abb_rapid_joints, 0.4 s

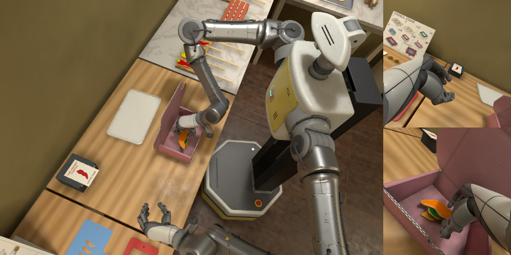R joints 89 21 -120 127 33 -85 148, 466 24 35, 1 0 -100, 100 -9 1, 23, tips 15 24 122, 17 78 124, 7 47 78, -10 43 69. L joints 11 97 -41 118 55 3 92, 571 406 209, 21 -79 -58, -97 -26 0, 30, tips 15 -27 134, 25 -74 136, 6 -73 135, -11 -75 131. Torso joints 740. Base. Camera 533 596 1145, -8 -48 -87, -99 -3 11
T_ROB_R: MoveAbsJ [89.1,21.3,-120.3,126.8,33.1,-84.6,148.0], vmax, fine, tool0;
T_ROB_R: g_MoveTo 22.8;
T_ROB_R: Set_thumb [15.3,23.6,122.1];
T_ROB_R: Set_index [16.8,78.2,123.5];
T_ROB_R: Set_middle [6.8,46.9,77.8];
T_ROB_R: Set_ring [-10.5,43.5,69.2];
T_ROB_L: MoveAbsJ [11.2,97.0,-41.1,118.4,55.5,3.0,92.2], vmax, fine, tool0;
T_ROB_L: g_MoveTo 29.8;
T_ROB_L: Set_thumb [14.7,-27.4,134.4];
T_ROB_L: Set_index [24.6,-73.6,135.9];
T_ROB_L: Set_middle [6.3,-73.2,135.3];
T_ROB_L: Set_ring [-11.2,-74.5,131.3];
Set_torso [739.8];
Set_base [0.0,0.0,0.0];

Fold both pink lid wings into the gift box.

T_ROB_R: MoveAbsJ [89.5,21.5,-119.9,127.3,33.6,-84.7,147.8], vmax, fine, tool0;
T_ROB_R: g_MoveTo 23.6;
T_ROB_R: Set_thumb [14.9,23.5,122.1];
T_ROB_R: Set_index [16.4,78.3,123.5];
T_ROB_R: Set_middle [6.9,46.9,79.4];
T_ROB_R: Set_ring [-10.5,43.7,71.0];
T_ROB_L: g_MoveTo 29.6;
T_ROB_L: Set_thumb [15.0,-28.0,134.1];
T_ROB_L: Set_index [24.6,-73.2,135.4];
T_ROB_L: Set_middle [6.3,-73.2,135.4];
Set_base [-0.1,-0.1,0.0];
